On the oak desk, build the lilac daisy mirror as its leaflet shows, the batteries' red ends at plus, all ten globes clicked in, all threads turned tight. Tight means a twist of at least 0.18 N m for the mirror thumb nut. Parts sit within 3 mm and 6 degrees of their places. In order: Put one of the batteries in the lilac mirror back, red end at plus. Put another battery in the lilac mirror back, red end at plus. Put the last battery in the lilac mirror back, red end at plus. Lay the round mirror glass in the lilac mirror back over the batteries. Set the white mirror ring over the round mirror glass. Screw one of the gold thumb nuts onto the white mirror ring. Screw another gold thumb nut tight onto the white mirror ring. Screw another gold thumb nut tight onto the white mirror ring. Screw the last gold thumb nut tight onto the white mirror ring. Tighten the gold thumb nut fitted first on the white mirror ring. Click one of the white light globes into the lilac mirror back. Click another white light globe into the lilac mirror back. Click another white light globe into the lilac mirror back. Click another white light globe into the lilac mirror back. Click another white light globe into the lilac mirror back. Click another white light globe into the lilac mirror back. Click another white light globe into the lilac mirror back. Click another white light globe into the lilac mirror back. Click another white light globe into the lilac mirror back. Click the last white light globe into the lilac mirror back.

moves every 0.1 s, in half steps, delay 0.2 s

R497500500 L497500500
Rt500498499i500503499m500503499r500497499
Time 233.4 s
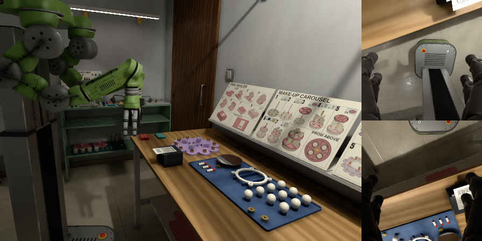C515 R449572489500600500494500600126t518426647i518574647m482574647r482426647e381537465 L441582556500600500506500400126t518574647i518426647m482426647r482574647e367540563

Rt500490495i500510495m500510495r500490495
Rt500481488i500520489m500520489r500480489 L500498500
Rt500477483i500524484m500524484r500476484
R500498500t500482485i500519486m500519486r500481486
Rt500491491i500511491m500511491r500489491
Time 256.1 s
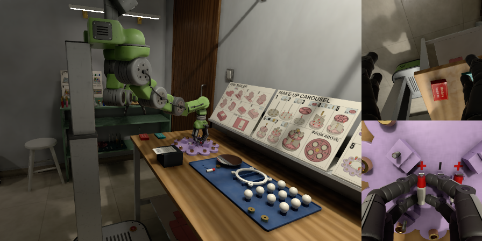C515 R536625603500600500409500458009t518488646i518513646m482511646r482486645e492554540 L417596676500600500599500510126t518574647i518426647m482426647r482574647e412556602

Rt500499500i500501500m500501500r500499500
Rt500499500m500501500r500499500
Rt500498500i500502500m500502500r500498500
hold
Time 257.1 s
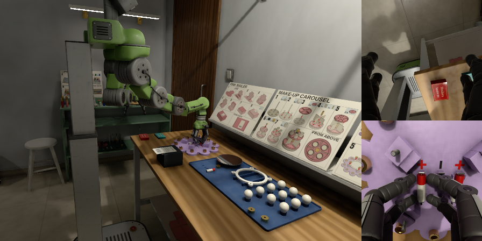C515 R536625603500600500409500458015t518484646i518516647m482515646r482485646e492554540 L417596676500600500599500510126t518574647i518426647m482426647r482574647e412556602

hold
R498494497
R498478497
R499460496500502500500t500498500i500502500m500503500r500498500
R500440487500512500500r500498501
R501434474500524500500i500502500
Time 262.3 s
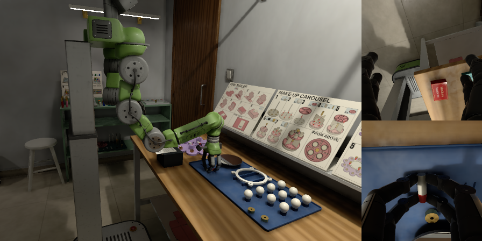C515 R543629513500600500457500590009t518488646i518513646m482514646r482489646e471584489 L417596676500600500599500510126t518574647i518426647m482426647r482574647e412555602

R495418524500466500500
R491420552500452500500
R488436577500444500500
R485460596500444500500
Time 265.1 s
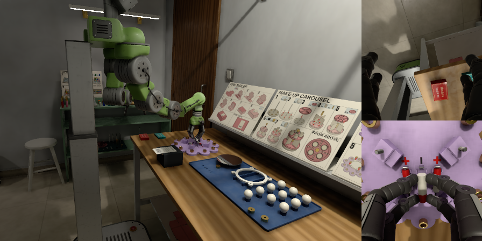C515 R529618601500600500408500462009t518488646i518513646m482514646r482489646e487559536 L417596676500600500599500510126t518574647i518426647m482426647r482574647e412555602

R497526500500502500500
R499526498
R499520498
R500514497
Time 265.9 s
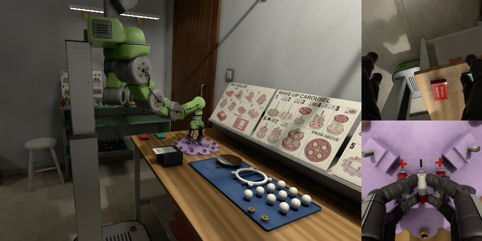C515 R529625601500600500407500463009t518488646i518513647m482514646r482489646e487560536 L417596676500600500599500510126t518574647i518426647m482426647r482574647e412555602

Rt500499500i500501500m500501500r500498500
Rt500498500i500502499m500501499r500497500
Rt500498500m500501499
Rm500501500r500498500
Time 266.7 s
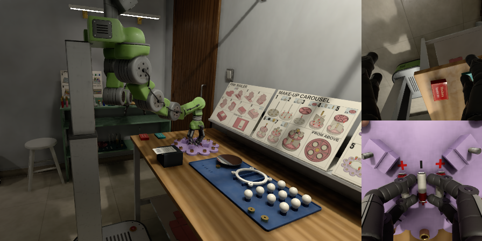C515 R529625601500600500407500463015t518485646i518516646m482517646r482485646e487560536 L417596676500600500599500510126t518574647i518426647m482426647r482574647e412555602

hold
hold
R499478496
R499458496t500496501i500504501m500503500r500497501
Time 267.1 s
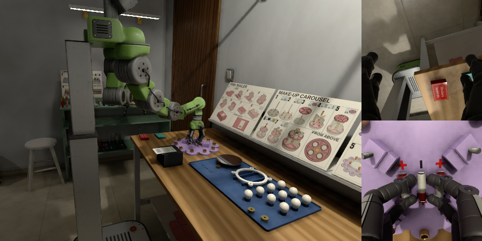C515 R529625601500600500407500463016t518484646i518516646m482516647r482484646e487560536 L417596676500600500599500510126t518574647i518426647m482426647r482574647e412555602

R502444493t500491501i500509501m500509500r500491501
R506444485t500486500i500514500m500514500r500486500
R517446472t500483500i500517500m500517500r500483500
R524458459498498501500t500483500i500518500m500519500r500482500
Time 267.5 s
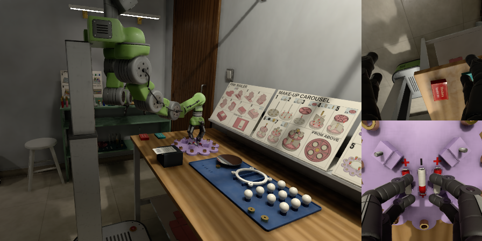C515 R530617600500600500407500463027t518478647i518521647m482521647r482479647e487559535 L417596676500600500599500510126t518574647i518426647m482426647r482574647e412555602

R531470449t500483500i500519500m500519500r500481500
R533480445t500483500i500519500m500519500r500481500
R534486442499498498500t500482500i500519500m500519500r500481500
R535492441t500482499i500518499m500518499r500481499
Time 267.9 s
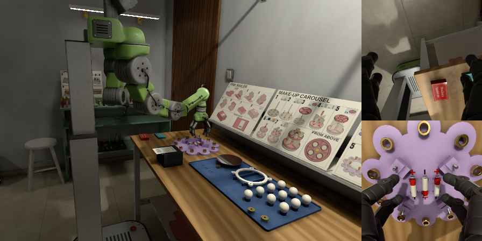C515 R535609592500600500407500462071t518456647i518543647m482543647r482457647e489559532 L417596676500600500599500510126t518574647i518426647m482426647r482574647e412555602

R537494442500498500500t500483499i500518499m500518499r500482499
R535496443t500483499i500518499m500518499r500482499
R534498442498498501500t500484497i500518496m500518496r500482496
R535500441t500489496i500515494m500515494r500485494
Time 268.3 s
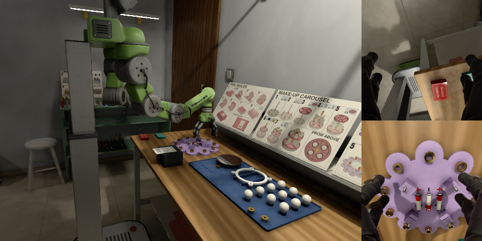C515 R543607580500600501408500461117t518433646i518566647m482566647r482434647e491560525 L417596676500600500599500510126t518574647i518426647m482426647r482574647e412555602

R537500442t500490495i500509495m500509495r500491495
R535500443500498500500
R534498442
R534498442t500500499
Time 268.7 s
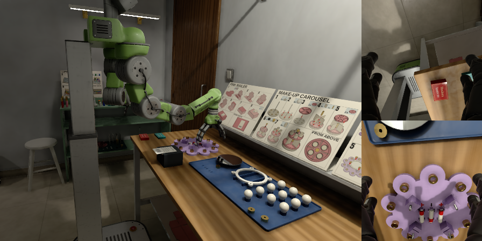C515 R550608569500600500408500460126t518417642i518583641m482583641r482417641e493561520 L417596676500600500599500510126t518574647i518426647m482426647r482574647e412555602

R534498442499498498500t500501500
R535500443
R537500442500498500500
R537500442500498500500
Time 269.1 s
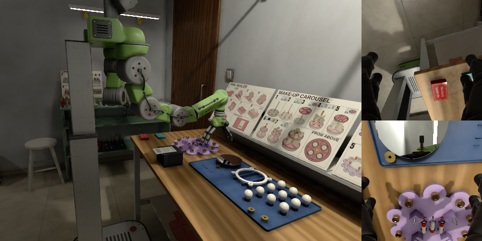C515 R558608557500600500409500459126t518416641i518584641m482584641r482416641e496561514 L417596676500600500599500510126t518574647i518426647m482426647r482574647e412555602

R534500442
R534500442
R534504442500498500500
R533508445
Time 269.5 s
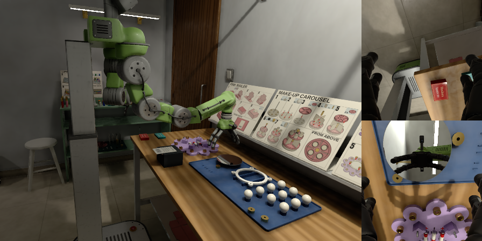C515 R565608546500600500409500458126t518416641i518584641m482584641r482416641e499561510 L417596676500600500599500510126t518574647i518426647m482426647r482574647e412555602

R526518458
R517524472
R506518485
R501506494
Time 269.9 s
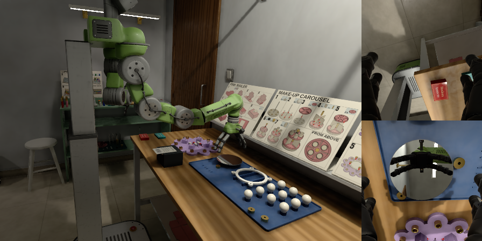C515 R572611537499600500410500457126t518416641i518584641m482584641r482416641e502561505 L417596676500600500599500510126t518574647i518426647m482426647r482574647e412555602

hold
hold
R497510500
R496520501
R494528502
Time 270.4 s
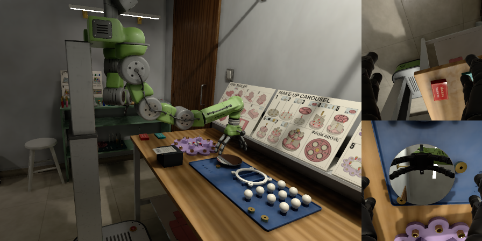C515 R572612536500600500410500457126t518416641i518584641m482584641r482416641e502561505 L417596676500600500599500510126t518574647i518426647m482426647r482574647e412555602

R495528504
R496534501
R497534500
R499536498
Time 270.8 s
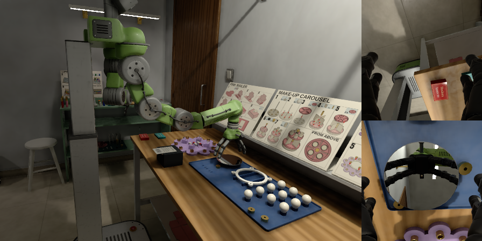C515 R572618536500600500410500457126t518416641i518584641m482584641r482416641e502564505 L417596676500600500599500510126t518574647i518426647m482426647r482574647e412555602

R499530498
R499518498
hold
hold
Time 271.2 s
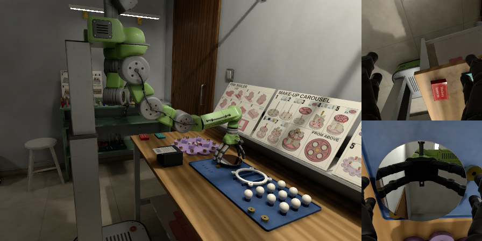C515 R571626537499600500410500457126t518416641i518584641m482584641r482416641e501566505 L417596676500600500599500510126t518574647i518426647m482426647r482574647e412555602

R498498497t500503502i500497502m500497502r500503502
Rt500509505i500491505m500491505r500508505
Rt500512506i500488506m500488506r500512506
Rt500510504i500488504m500488504r500512504
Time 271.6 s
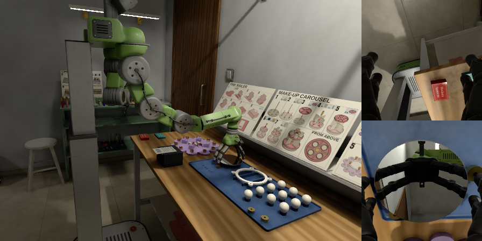C515 R571626537500600500410500457126t518418642i518583642m482583642r482417642e501566505 L417596676500600500599500510126t518574647i518426647m482426647r482574647e412555602

Rt500505501i500489502m500489502r500512502
Rt500496498i500494502m500494502r500506502
Rt500504501i500484505m500484505r500516505
Rt500513504i500474507m500473507r500528508
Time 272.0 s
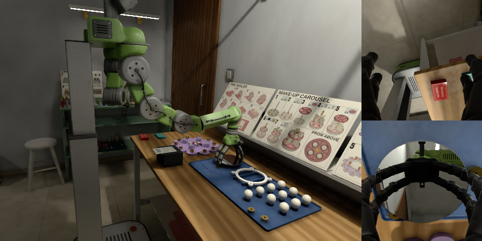C515 R571626536500600500410500457126t518426645i518573645m482573645r482426645e501566505 L417596676500600500599500510126t518574647i518426647m482426647r482574647e412555602

R499494498t500517505i500471506m500471506r500534507
R499480498
R498458501
R488432517
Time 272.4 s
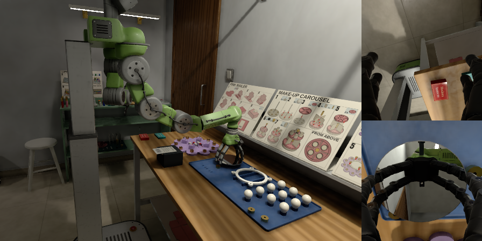C515 R571625536500600500410500457126t519425645i518571647m482571647r482426646e501566505 L417596676500600500599500510126t518574647i518426647m482426647r482574647e412555602

R472420536
R457430563500502500500
R444452582
R437476593498504501500
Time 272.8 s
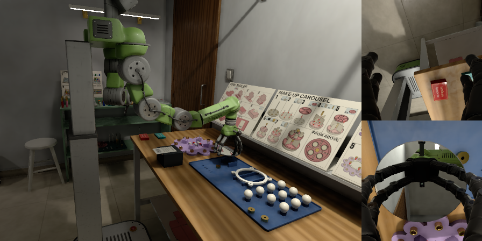C515 R568612542501600500410501457126t519426645i518571647m482571647r482426646e500563506 L417596676500600500599500510126t518574647i518426647m482426647r482574647e412555602

R435488597
R435496597
R436498594501502502500
R434498592
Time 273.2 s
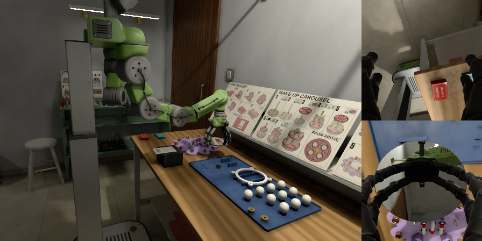C515 R555608561500600499409500459126t519426645i518571647m482571647r482426646e496561515 L417596676500600500599500510126t518574647i518426647m482426647r482574647e412555602

R436496594503502500500
R436500594
R438506590502502499500
R443514583
